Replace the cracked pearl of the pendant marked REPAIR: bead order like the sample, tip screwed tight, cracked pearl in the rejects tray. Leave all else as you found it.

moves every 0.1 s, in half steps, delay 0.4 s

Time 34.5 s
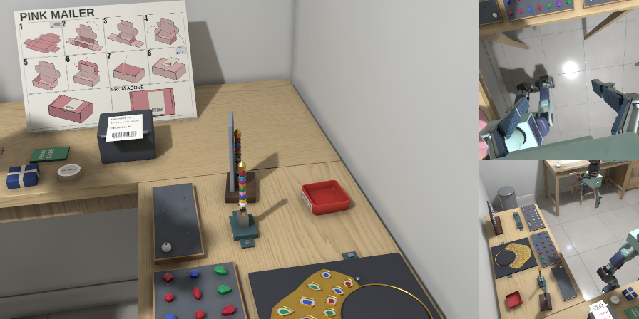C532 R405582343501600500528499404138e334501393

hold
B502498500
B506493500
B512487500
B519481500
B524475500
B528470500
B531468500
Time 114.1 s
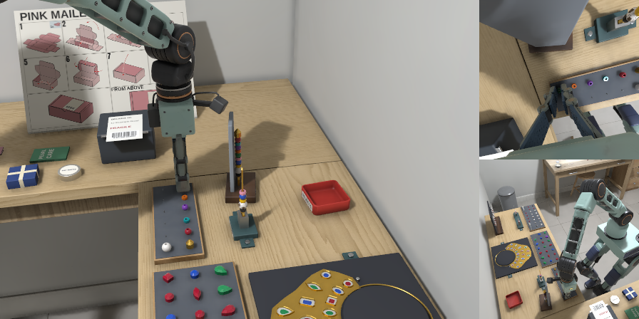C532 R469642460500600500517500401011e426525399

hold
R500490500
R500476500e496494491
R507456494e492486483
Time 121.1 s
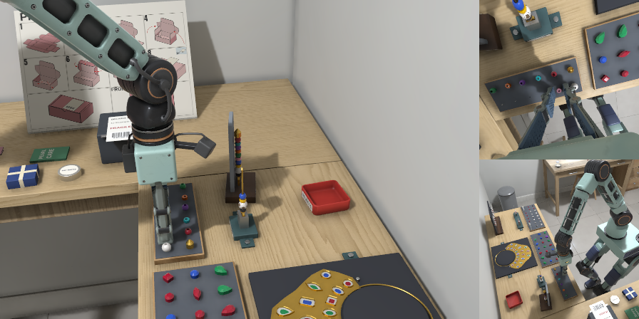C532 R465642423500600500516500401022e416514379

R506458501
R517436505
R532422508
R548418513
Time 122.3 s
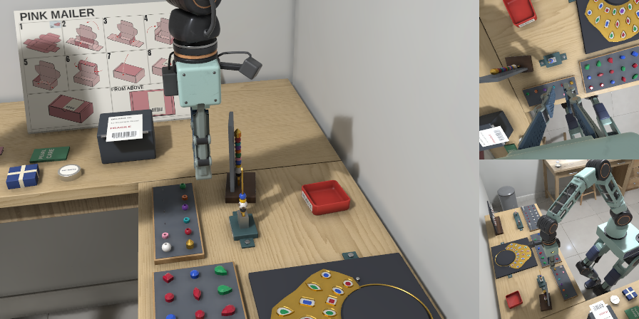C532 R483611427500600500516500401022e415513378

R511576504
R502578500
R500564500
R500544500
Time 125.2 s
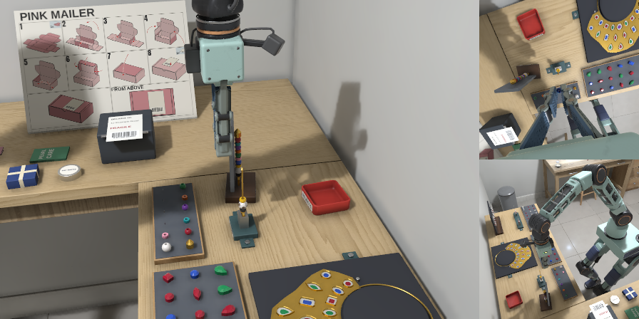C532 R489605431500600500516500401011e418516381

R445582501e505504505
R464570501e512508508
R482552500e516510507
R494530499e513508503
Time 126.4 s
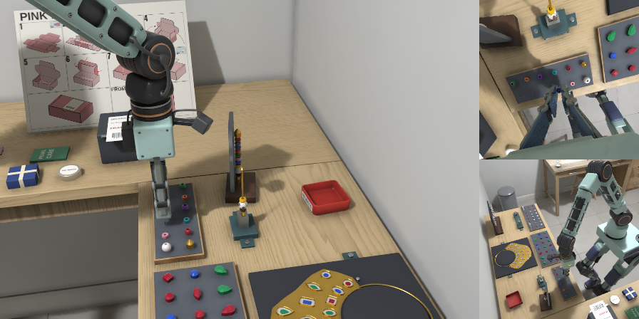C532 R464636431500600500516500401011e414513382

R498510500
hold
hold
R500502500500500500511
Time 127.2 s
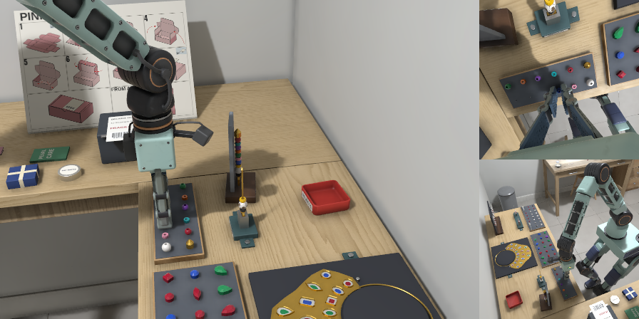C532 R463642432500600500516500401011e417515383

hold
R500492500
R500478500
R508456500
R520434500
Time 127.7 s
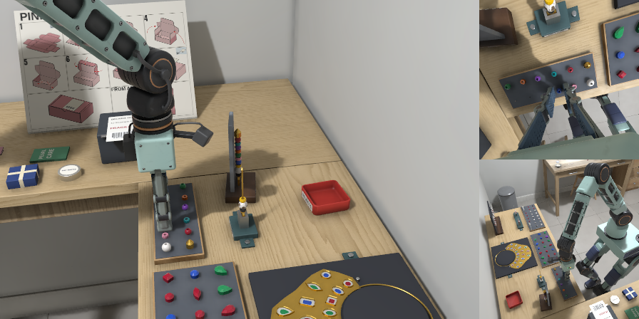C532 R463642432500600500516500401022e417515383

R535420499
R551418500
R563420499
R571424500
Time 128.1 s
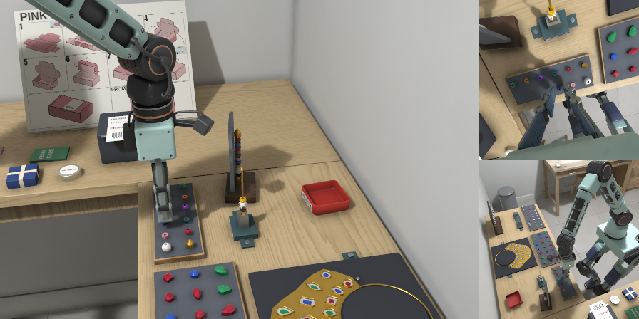C532 R465635432500600500516500401022e415513382

R579430498e536522497
R586440499
R585464497
R575496499
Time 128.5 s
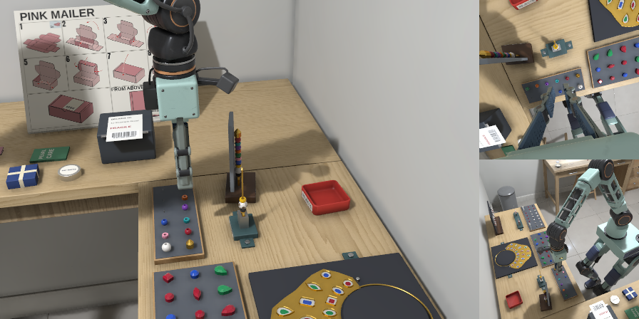C532 R476617431500600500516500401022e412512381

R553532499
R527564501
R508582500
R502584500
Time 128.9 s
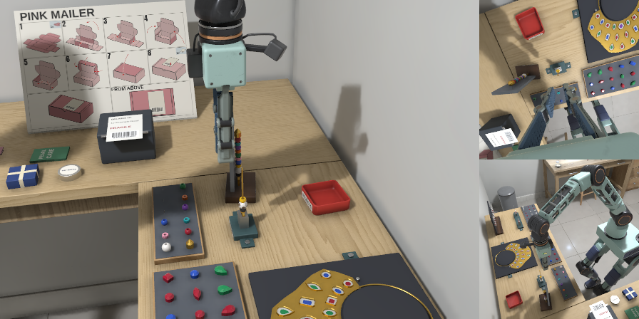C532 R494606431500600500516500401022e421518381

R500566500
R498546500
R500524500
R500510498
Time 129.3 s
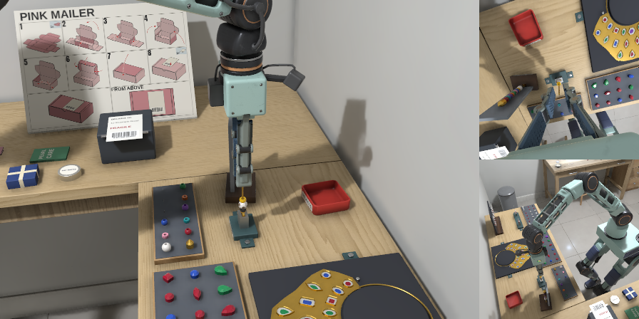C532 R499620431499600500516500401022e429525383

hold
hold
hold
R500500502500500500484
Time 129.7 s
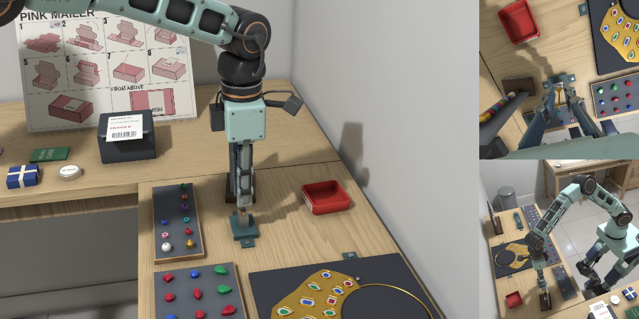C532 R499629431500600500516500401022e432528384

hold
R500500500
hold
hold
hold
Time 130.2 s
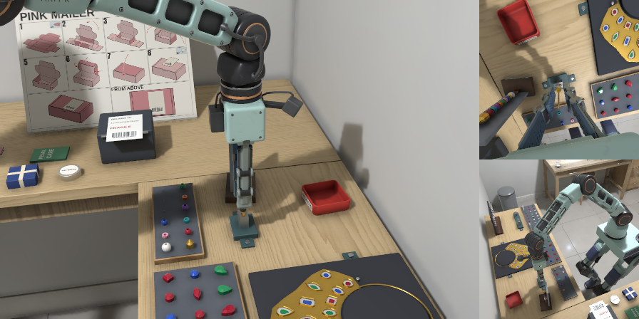C532 R499629430500600500516500401022e432527383

R500490500e501502494
R500476500
R500456500
R502436500
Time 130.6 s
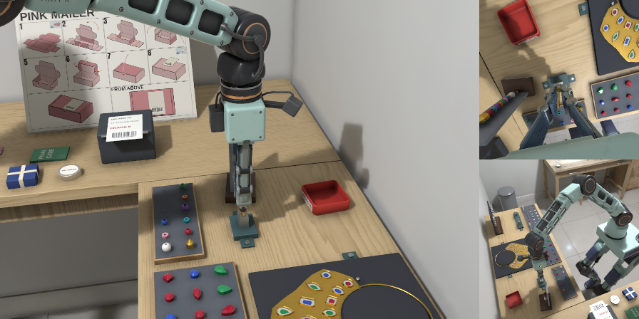C532 R499629430500600500516500401011e432527383

R502426500
R500426500
R488432502
R471446508
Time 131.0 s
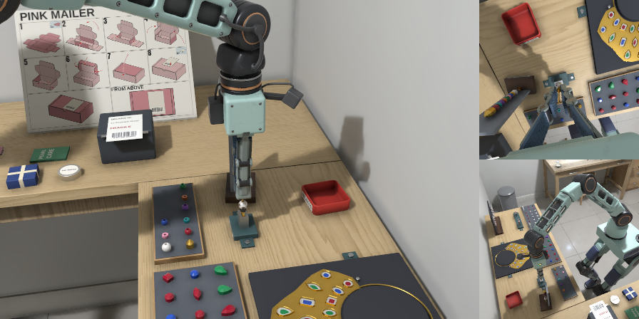C532 R499624431500600500516500401011e430526383

R450470514
R430502518
R420534520
R419558521e469478496
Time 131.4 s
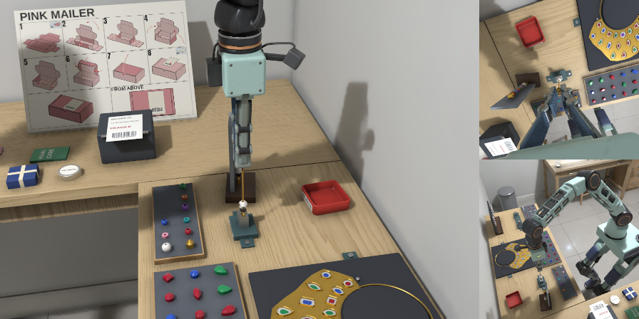C532 R498608431500600500516500401011e426522383

R420570520
R424576518
R428580517
R440582514
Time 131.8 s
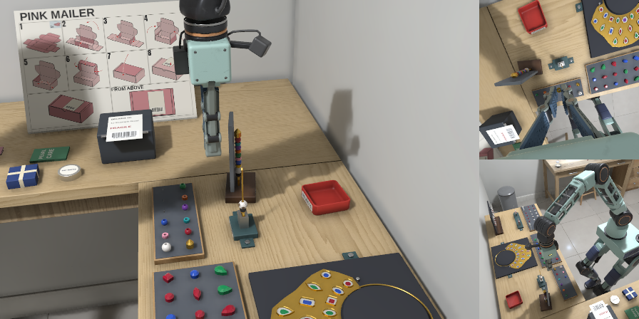C532 R484608434501600500516500401011e417515383

R459572510
R479552506
R492530502
R498512500
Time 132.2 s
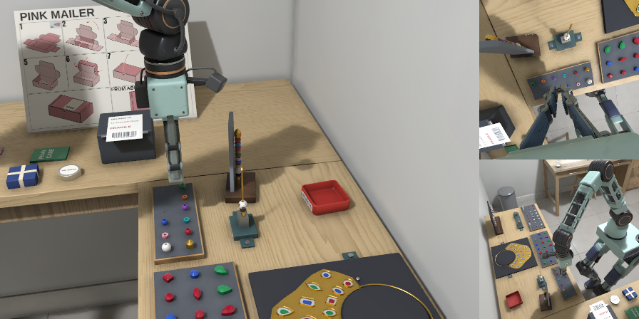C532 R468624439500600500516500401011e413513384

hold
hold
R500512500
R500526500
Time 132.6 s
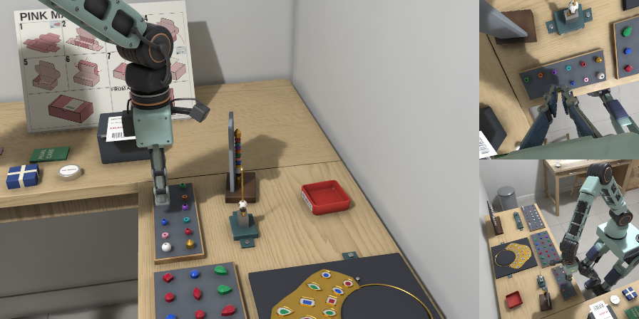C532 R462636440500600500516500401011e415514387

R500528502
R500520500
R500510498
R500504500
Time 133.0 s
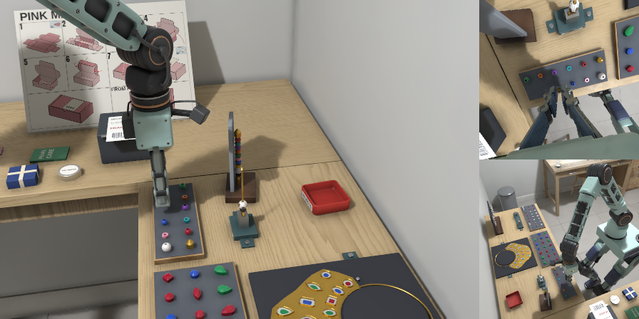C532 R462637440500600500516500401011e416515387

hold
hold
R500502500500500500515
hold
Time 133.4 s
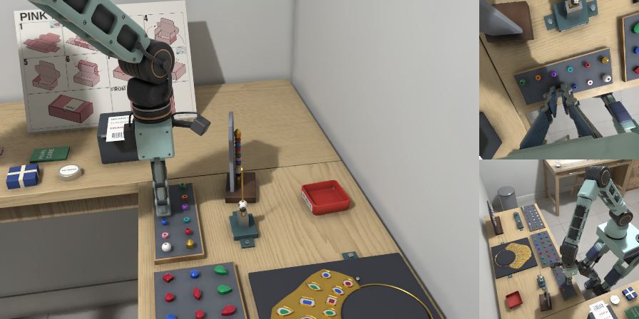C532 R462642440500600500516500401011e418517388

hold
hold
R500492502
R500476502
R508454498
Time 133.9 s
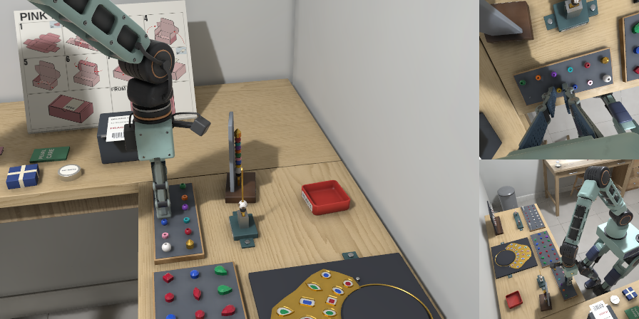C532 R462642440500600500516500401022e418517388

R523430493e481484479
R543416489e487488476
R558414484
R570420482
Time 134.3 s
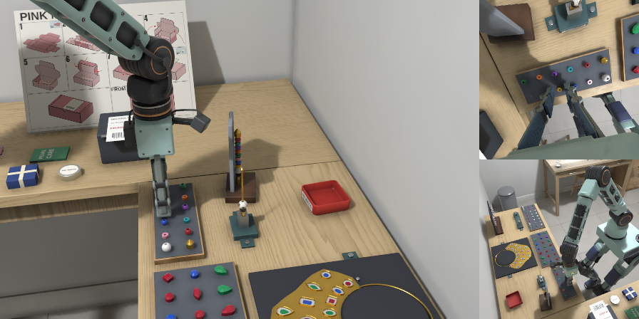C532 R462640441500600500516500401026e417516388

R578426480
R583434479
R589442478
R585468478
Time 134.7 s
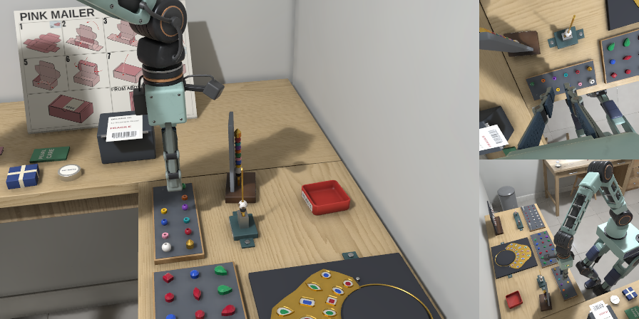C532 R470623438500600500516500401026e414513383

R572500481
R548538486
R525572493
R508590498e528524496
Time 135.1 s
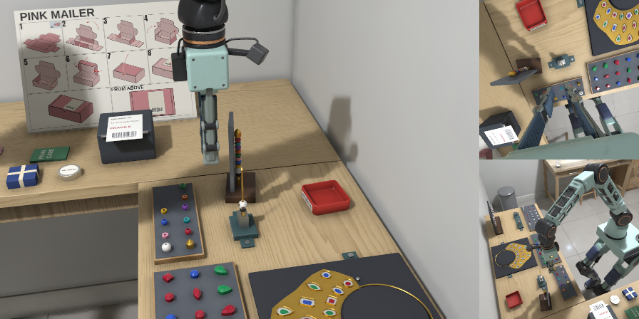C532 R488607434500600500516500401026e420517382

R500592500
R500574500
R498550500
R500526500
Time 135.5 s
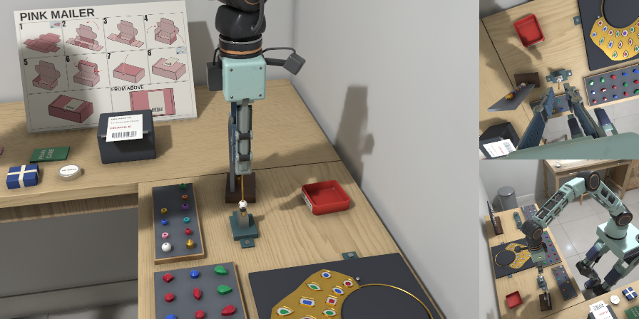C532 R499614430499600500516500401026e428524383

hold
hold
hold
R500500500500500500482
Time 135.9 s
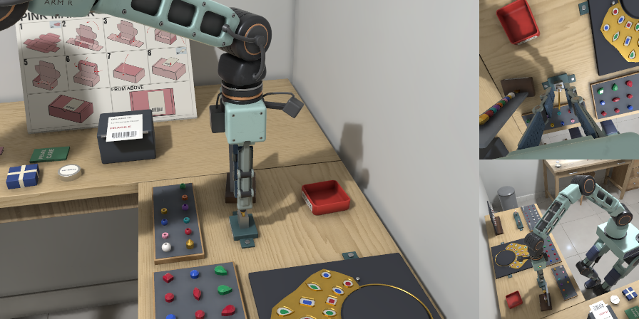C532 R499630430500600500516500401026e433528383

R500500500
hold
hold
hold
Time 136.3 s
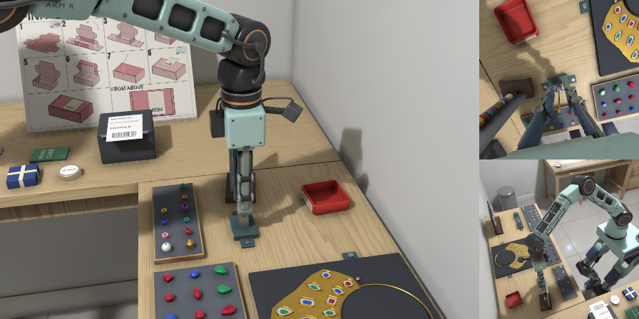C532 R499632430500600500516500401026e433529383

hold
R500490500
R500476500
R500454500
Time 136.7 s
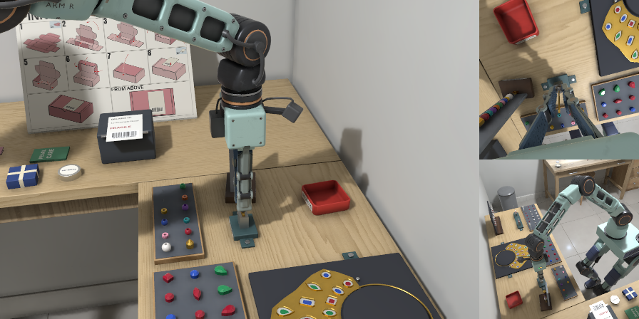C532 R499632430500600500516500401015e433529383

R500432500
R500416500
R500412500
R509422504
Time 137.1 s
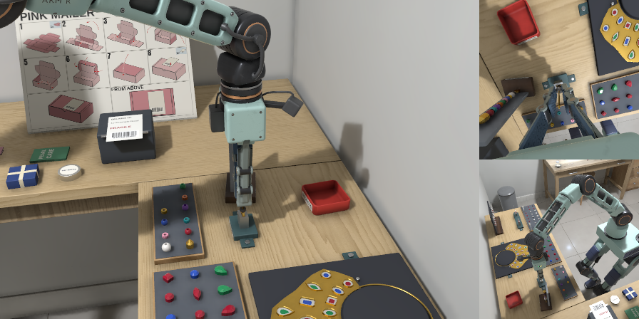C532 R499628430500600500516500401014e432528383

R521442512502500498500
R543466522503500493500
R564492532502500491500e539544523
R575518538502500491500e551560530
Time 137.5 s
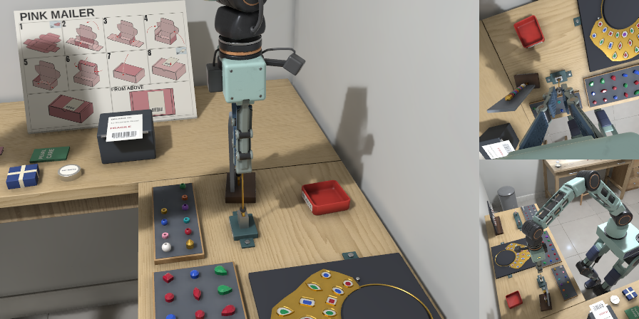C532 R499610430500600500516500401014e427523383

R580538541504500491500
R575548540504498491500
R573554538504498489500
R570560535504500489500
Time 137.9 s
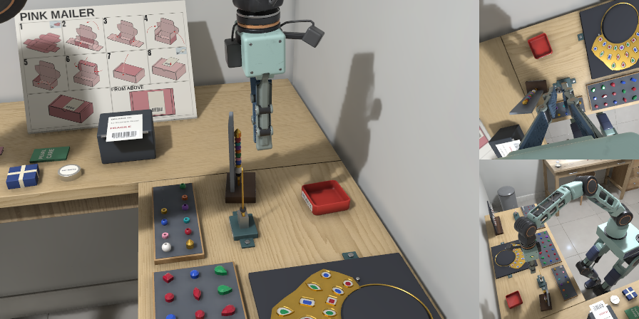C532 R510604436505600502516501401014e431527386

R566562533506500489500
R559568531504500489500
R546570523504500489500
R530560516504500489500
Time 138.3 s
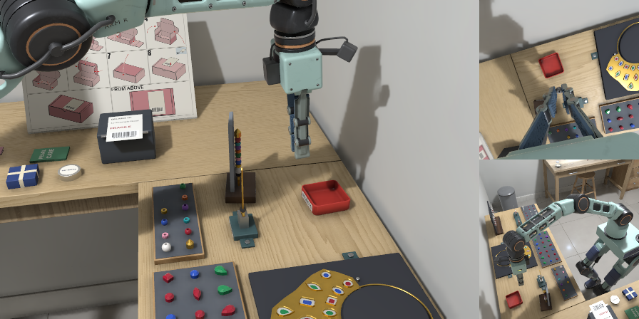C532 R526614444510599504517503401014e442544396

R513542505504500491500
R504526501503500493500
hold
hold
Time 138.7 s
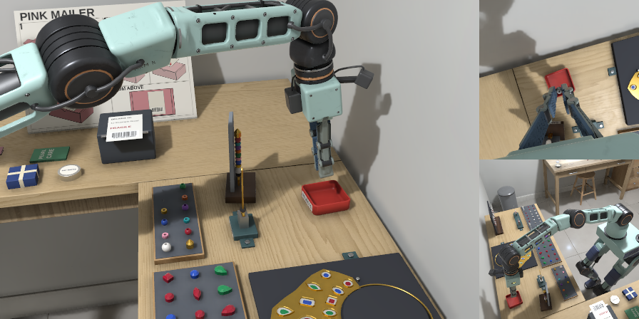C532 R537629450517598507517504402014e447560403

hold
hold
R498512498
R497524496
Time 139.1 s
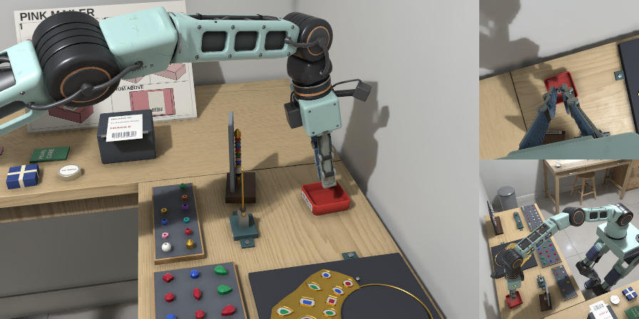C532 R538633450521597509517505402014e447558401

R500536498
R500538500
R500532500
R500520498
R500510498
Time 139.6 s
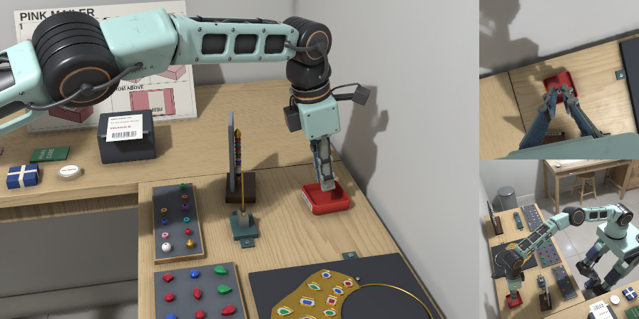C532 R538636450520598509517505402014e448558400

hold
hold
R500502500500500500510
R500502500500500500506
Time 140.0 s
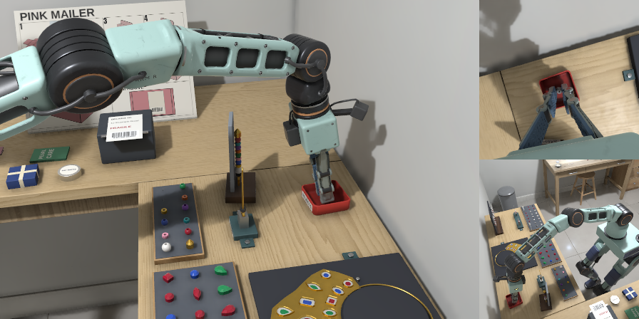C532 R538643450520598509517505402014e448560400

hold
hold
R500490500
R500474500
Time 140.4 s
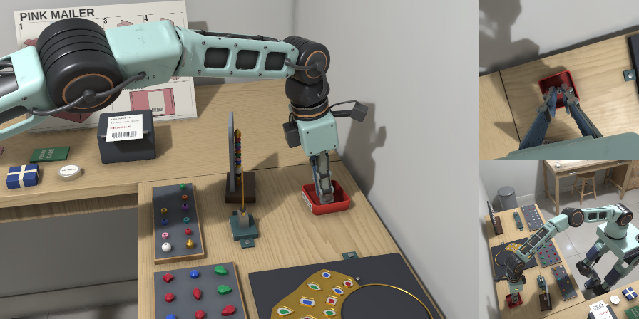C532 R538643450521597509517505402015e448560400

R494450499
R485426495
R470412484500500502500
R452412473499500504500e472424463
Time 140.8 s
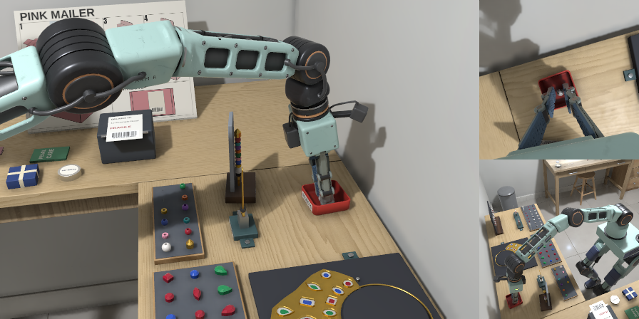C532 R538643449521597509517505402021e448560400

R438418468497500507500
R429420463496500509500
R423432461496500509500
R414448456496500509500
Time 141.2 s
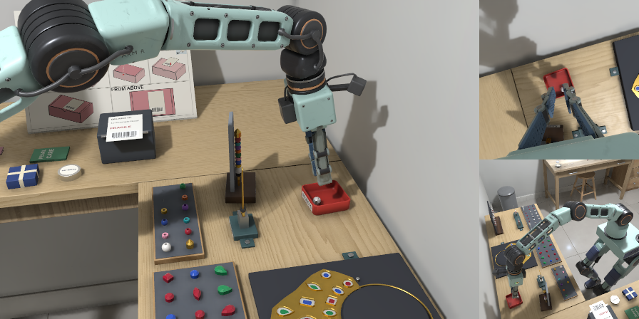C532 R535630449521597509517505402021e445550397

R407464454496500511500
R402478451496502511500
R402494449496502511500e437444460
R402508451496500511500
